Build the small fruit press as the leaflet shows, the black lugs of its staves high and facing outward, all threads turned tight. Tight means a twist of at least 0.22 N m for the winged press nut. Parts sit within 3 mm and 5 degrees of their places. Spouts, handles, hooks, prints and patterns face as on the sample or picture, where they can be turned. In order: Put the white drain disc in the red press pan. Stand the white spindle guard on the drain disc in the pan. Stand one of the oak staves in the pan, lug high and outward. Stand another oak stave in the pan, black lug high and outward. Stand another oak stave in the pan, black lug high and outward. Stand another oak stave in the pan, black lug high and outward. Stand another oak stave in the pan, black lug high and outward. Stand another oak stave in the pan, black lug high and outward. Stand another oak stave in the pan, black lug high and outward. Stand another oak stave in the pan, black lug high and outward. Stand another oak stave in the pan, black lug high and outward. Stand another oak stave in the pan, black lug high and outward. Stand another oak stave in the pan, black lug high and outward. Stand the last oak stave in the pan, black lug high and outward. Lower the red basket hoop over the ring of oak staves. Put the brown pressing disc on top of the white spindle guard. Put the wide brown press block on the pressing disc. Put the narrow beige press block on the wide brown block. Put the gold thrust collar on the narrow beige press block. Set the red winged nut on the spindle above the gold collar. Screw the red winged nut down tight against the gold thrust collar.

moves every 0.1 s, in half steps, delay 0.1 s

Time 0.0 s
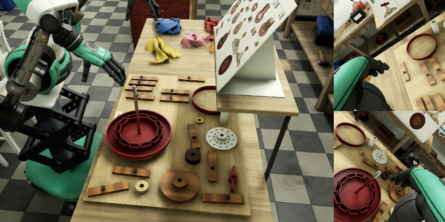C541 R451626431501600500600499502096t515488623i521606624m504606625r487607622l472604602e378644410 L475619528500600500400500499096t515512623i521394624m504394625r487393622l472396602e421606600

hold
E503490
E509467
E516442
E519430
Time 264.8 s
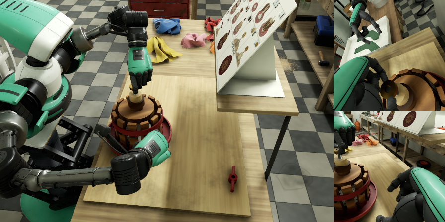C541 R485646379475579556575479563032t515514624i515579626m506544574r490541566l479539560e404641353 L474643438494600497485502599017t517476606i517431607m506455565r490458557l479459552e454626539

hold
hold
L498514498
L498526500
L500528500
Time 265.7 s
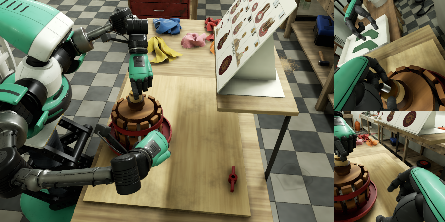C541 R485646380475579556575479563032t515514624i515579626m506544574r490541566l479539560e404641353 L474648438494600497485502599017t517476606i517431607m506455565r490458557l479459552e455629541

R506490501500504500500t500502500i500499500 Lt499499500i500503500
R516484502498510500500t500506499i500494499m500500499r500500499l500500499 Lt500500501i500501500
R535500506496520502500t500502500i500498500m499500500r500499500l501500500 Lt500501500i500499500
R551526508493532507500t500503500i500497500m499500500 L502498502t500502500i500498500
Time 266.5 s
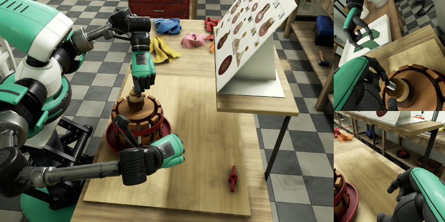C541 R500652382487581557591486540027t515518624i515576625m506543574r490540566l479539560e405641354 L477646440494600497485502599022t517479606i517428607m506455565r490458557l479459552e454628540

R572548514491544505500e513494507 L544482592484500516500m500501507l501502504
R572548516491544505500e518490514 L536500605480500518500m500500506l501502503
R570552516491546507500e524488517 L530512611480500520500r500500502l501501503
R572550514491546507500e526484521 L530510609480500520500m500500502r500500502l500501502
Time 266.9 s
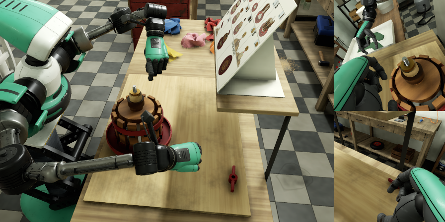C541 R515662384500585553599493511027t515518624i515576625m506544575r490540566l479539560e408640355 L486641457484598487484511598025t516481606i516425607m506457572r490459561l479461556e453633552

R572550512491546507500e537484528 L530512609480500520500r500500502l500500502
R572546514489544505500e548480537 L528508610480500520500r500500502l500500502
R570548514489544507500e554476548 L526512610480500520500r500500502
R572548514489546507500 L528512610480500520500r500500502
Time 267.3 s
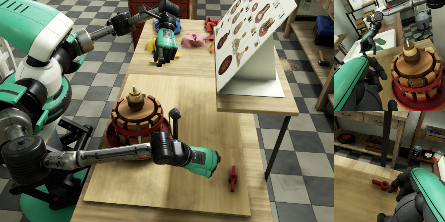C541 R530673387511588546598498480027t515518624i515576625m506544575r490540566l479539560e416636361 L491644479471592473481523596025t516481606i516425607m506457574r490459564l479461558e449643566

R574548514491546505500e568492565 L530512609480500520500
R574548514491544505500e568510573 L530512607480500520500r500501501e487524524
R565548509491536505500 L528514604482500520500e492520515
R555544506492526503500 L525510596482502518500e495512507
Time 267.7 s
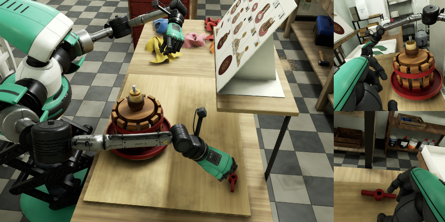C541 R545683389519591536587500451027t515518624i515576625m506544575r490540566l479539560e429635374 L497646501459582460477534591025t516481606i516425607m506457574r490459566l479461559e445650574

R540540500496514500500 L519510578486502516500
R528532497 L514506555491500511500
R514518496 L507502527494500505500
R504506498
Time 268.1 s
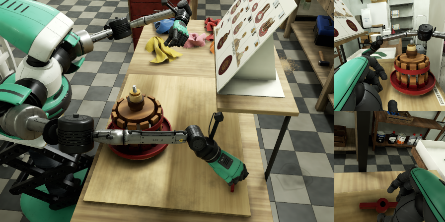C541 R555691390522593531581500441027t515518624i515576625m506544575r490540566l479539560e439641385 L501648518450572451473541587025t516481606i516425607m506457574r490460566l479461559e444653575

hold
hold
R500508502t500502500i499498500
R500518504498502502500i500498500m500500499
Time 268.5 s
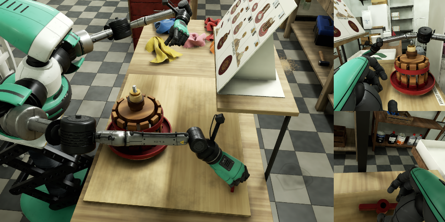C541 R555692390522593531581500441027t515518624i515576625m506544575r490540566l479539560e439642386 L501648519450571450473542587025t516481606i516425607m506457574r490460566l479461559e444653574

R500526504t501507500i501494500m500500498r500500498l500500498
R500526502500500500500t500499500i500501500m500500499r500500499l499500500
R498522500t500504500i500496500l500500499
R498514500t500499500i499500500m500500501r500500501l500500501
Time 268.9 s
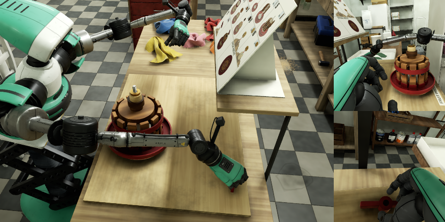C541 R556696390522593530581500441021t515522624i516572625m506543573r490540565l479539559e440644387 L501648519450571451473542587025t516481606i516425607m506457574r490460566l479461559e444653574

R500506500t500504500i500496500l501500500
Rt500499500i500501500
hold
hold
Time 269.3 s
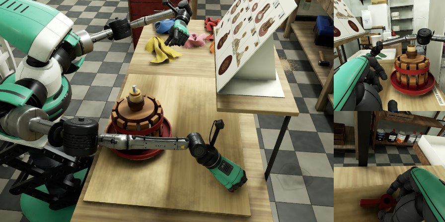C541 R556698390522593530581500441019t515523624i515571625m506543574r490540566l479539559e440645387 L501648519450571451473542587025t516481606i516425607m506457574r490460566l479461559e444653574

Rt500502500i500498500
Rt500504500i499496500
hold
Rt500504500i500496500
Rt500503500i500496500
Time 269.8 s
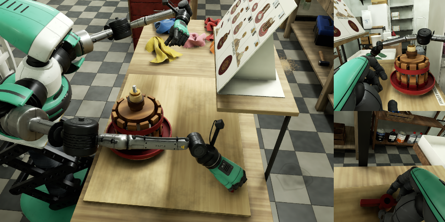C541 R556698390522593530581500441017t515524624i515570625m506543574r490540566l479539559e440645387 L501648519450571451473542587025t516481606i516425607m506457574r490460566l479461559e444653574

Rt500503500i500495500
Rt500503500i500496500
Rt500504500i500495500
Rt500503499i500496499
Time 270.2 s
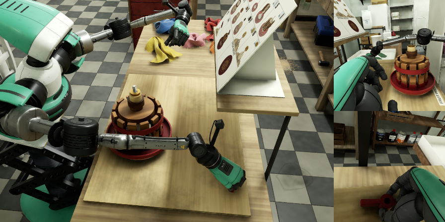C541 R556698390522593530581500441012t515527624i515565626m506543574r490540566l479539559e440645387 L501648519450571451473542587025t516481606i516425607m506457574r490460566l479461559e444653574

Rt501509498i502490497m500500498r500500498l500500498
Rt502516495i503484494m500500497r500500497
Rm500500497l501500497
R498494500t501517495i502484495m500500497r500500497
R494474501m500500497r500500497l501501498
R486452504m500500497l500500498
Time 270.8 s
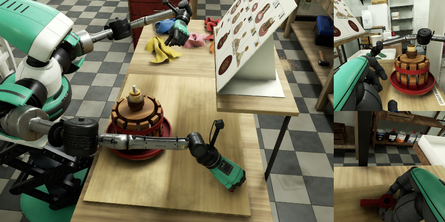C541 R555698390522593530581500441010t515528624i515564625m506544570r490540562l479539556e440645386 L501648519450571451473542587025t516481606i516425607m506457574r490460566l479461559e444653574

R469430513500494500500m500500497r500500497l500500498
R453420525500488500500
R437420535500484500500m500500497r500501497l500501498
R426428542502480500500
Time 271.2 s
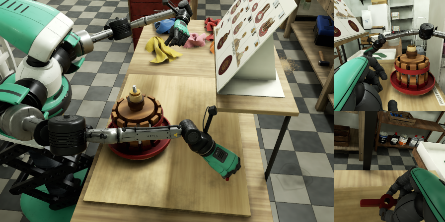C541 R548684394521593531584500445010t515528624i515564625m506544567r490540559l479540554e434637380 L501648519450571451473542587025t516481606i516425607m506457574r490460566l479461559e444653574

R423432547502478500500m500500497r500501498l500501498
R425430547500476502500
R425428547500476502500
R425430547502478502500m500501499r499501499l500501499
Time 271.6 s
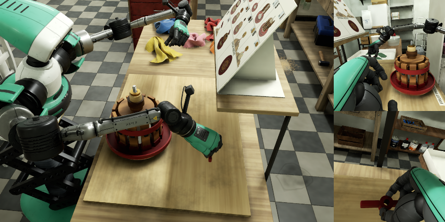C541 R533670403516593533591500458010t515528624i515564625m507544564r490541557l479541552e423628370 L501648519450571451473542587025t516481606i516425607m506457574r490460566l479461559e444653574

R427428546502478500500e455478475
R426426544500478500500e458478481
R426424544500478502500t503517495r500502499e462482484
R426428544500478502500e466486488
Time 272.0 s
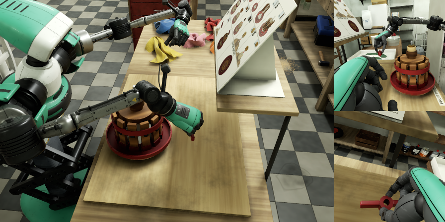C541 R517656412511593535596499472011t515528624i515564625m507545563r490542556l478542551e413624364 L501648519450571451473542587025t516481606i516425607m506457574r490460566l479461559e444653574

R427428546502476502500e469484489
R425432547502476502500e471486491
R421434549502476500500e471488491
R419442551500476500500e479500490
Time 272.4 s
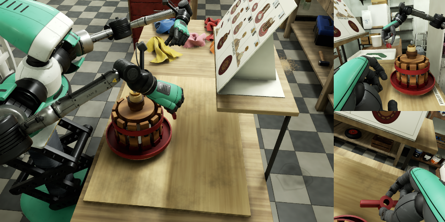C541 R502642422505593537599500487011t516528624i515564625m507545563r490543556l478542551e406621362 L501648519450571451473542587025t516481606i516425607m506457574r490460566l479461559e444653574

R417448553500474502500e487506489
R415456554500474502500
R415458552502474502500e491508491
R421466547502476500500e495508494
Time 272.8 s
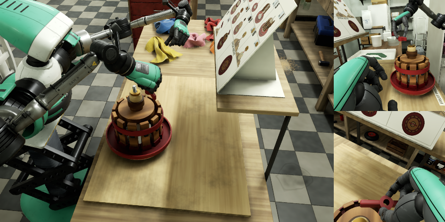C541 R484632432499593537600500505011t516528624i515564625m507545563r490543556l478542551e402621360 L501648519450571451473542587025t516481606i516425607m506457574r490460566l479461559e444653574

R443492534500482502500
R468514520500490502500
R489518507
hold
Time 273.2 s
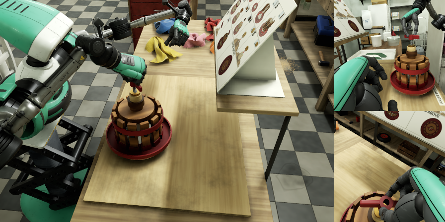C541 R474632439494593537599500515011t516528624i515564625m507545563r490543556l478542551e401623358 L501648519450571451473542587025t516481606i516425607m506457574r490460566l479461559e444653574

hold
hold
R498500500500500498500
R498504502497500494500
R496506502497500494500
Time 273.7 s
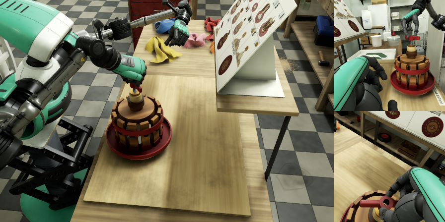C541 R474633439494593537599500515011t516528624i515564625m507545563r490543556l478542551e400623358 L501648519450571451473542587025t516481606i516425607m506457574r490460566l479461559e444653574

R496508502497500494500
R498508500
R498508500
R500508500
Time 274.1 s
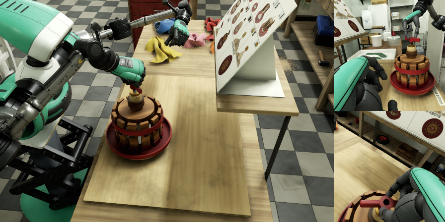C541 R474634439498594535599496515011t516528624i515564625m507545563r490543556l478542551e399624357 L501648519450571451473542587025t516481606i516425607m506457574r490460566l479461559e444653574

R500510500
hold
R500498500t501516495
hold
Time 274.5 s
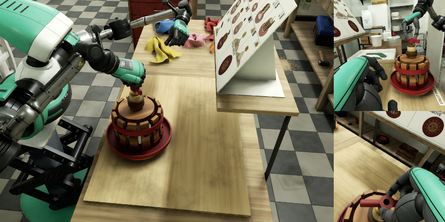C541 R474636439498593536599496515011t516529624i515564625m507545563r490543556l478542551e399625357 L501648519450571451473542587025t516481606i516425607m506457574r490460566l479461559e444653574

hold
hold
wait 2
R498500502500516500500
R498500502500536500500
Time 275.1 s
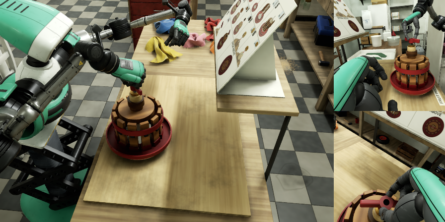C541 R474636439498594535599496515011t516528624i515564625m507545563r490543556l478542551e399625357 L501648519450571451473542587025t516481606i516425607m506457574r490460566l479461559e444653574

R496500502500550500500e505486509
R498500502500556500500e518488514
R500500504500560500500
R500500504498560500500
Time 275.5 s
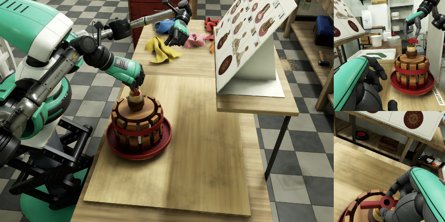C541 R474636439509593535599496484011t514528624i515564625m507545563r490543556l478542551e400622358 L501648519450571451473542587025t516481606i516425607m506457574r490460566l479461559e445653574

R501500506498558500500e532470535
R503500506498554500500
R502500504500534500500
R502500502500514500500t506517495i502486495
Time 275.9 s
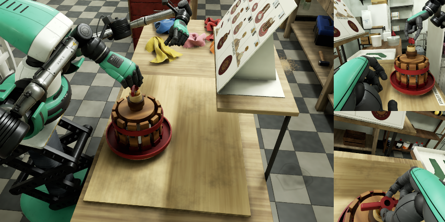C541 R474636439522593528584496446011t512528624i515563625m507545563r490543556l478542551e406616365 L501648519450571451473541587025t516481606i516425607m506457574r490460566l479461559e445653574

hold
hold
R504500504t505513497i502489497
R504498504t501504499i500496499
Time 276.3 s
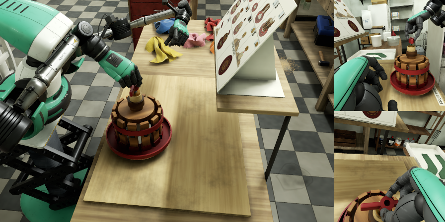C541 R474636439524593527581496441011t513528624i515563625m507545563r490543556l478542551e406615366 L501647519450571451473542587025t516481606i516425607m506457574r490460566l479461559e445653574

Rt500499500i500501500
R504496504t500499500i500501500
R502484502t501499500i500502500
R498468498t501499500i500503500
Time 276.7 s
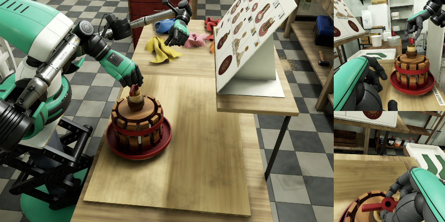C541 R474635440524593527581496441014t512525624i515564625m507545563r490543556l478542551e407615367 L501648519450571451473542587025t516481606i516425607m506457574r490460566l479461559e444653574

R485456492t501495500i500507500m500500502r500499501l500499501
R472454485502502500500t502492500i500510500m500499506r500499502
R468460481i500509500m500500506r500498506l501498505
R474472485502502500500m500500506r500499504l501499504
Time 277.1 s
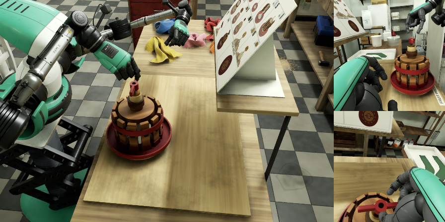C541 R471626438524593527580497440024t513520624i515573625m507544567r490542557l478541552e405613367 L501648519450571451473542587025t516481606i516425607m506457574r490460566l479461559e445653574

R485486492502500500500m500500506r500499507
Rr500499505l501499503
R498500500r500498503
Rr500500502l500499503
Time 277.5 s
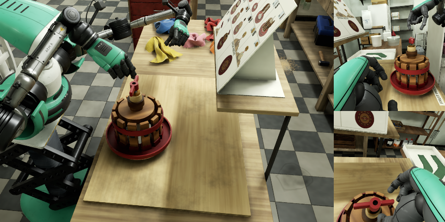C541 R468624436524593528580497440028t514517624i515576625m507544573r490540565l479539557e403614365 L501648519450571451473542587025t516481606i516425607m506457574r490460566l479461559e445653574

Rr500500501
R500498500
Rt505502501i500504500m500500502
Rt530517499i501520499m499499515r500499505l501500502
Rt550539486i505542491m497528546r498509535l500499513
Rt549558468i507552480m497581544r494551554l492522540
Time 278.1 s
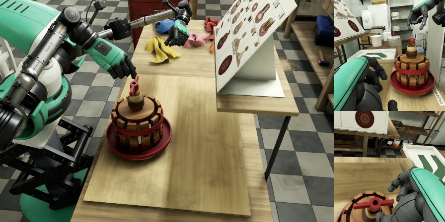C541 R468624436524593528580497440027t523520625i515582625m506543578r490540567l479538559e403613365 L501648519450571451473542587025t516481606i516425607m506457574r490460566l479461559e445653574

Rt520566456i509545475m499602515r493595532l482564538
Rt490554461i508526481m501578487r494595497l478582511
Rt486530478i505511490r498558477l486562487
Rt492508495i501499501m500507494l496525485
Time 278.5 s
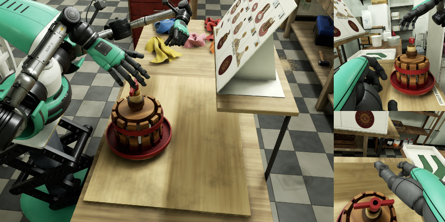C541 R468624436524593528580497440033t569592582i525639602m504640614r483624614l462594604e403613365 L501648519450571451473542587025t516481606i516425607m506457574r490460566l479461559e445653574

Rt499492506i494477519m499481511r500496503l501505496
Rt494478513i490445529m499433515r502456521l502484511
Rt482465511i492420522m501404483r506411505l511440511
Rt469457501i496433508m503421457r507410466l518422482
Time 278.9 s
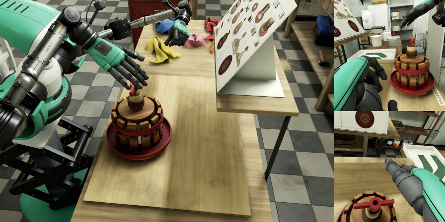C541 R468624436524593528580497440001t555588586i518606624m503603625r484617616l460610596e403613365 L501648519450571451473542587025t516481606i516425607m506457574r490460566l479461559e445653574

Rt471463495m502463456r505443447l515440463
Rt480476493l510477464
Rt492490498l504497484
Rt496496497i500499500m500499495r500500496l501499494
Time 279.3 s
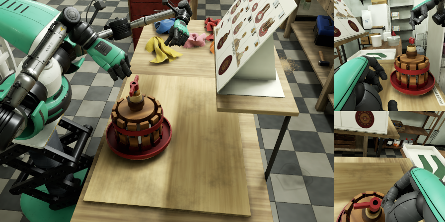C541 R468624436524593528580497440000t526548583i516554626m506544579r490540570l477538567e403613365 L501648519450571451473542587025t516481606i516425607m506457574r490460566l479461559e445653574

R496502502502492498500i501495499l500500496
R493508507506474497500t498498498m500500497l500501497
R487514511512458497500
R486516516514448496500
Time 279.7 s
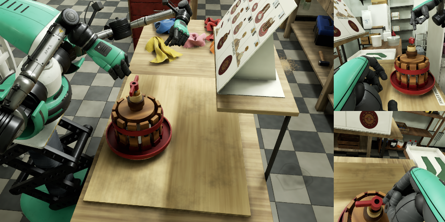C541 R467624437523592531585497447000t522545580i517549625m506543575r490540567l478538561e402616363 L501648519450571451473542587025t516481606i516425607m506457574r490460566l479461559e445653574

R488520517516446496500
R490528519514448496500e478550466
R496540521512460497500
R502554518
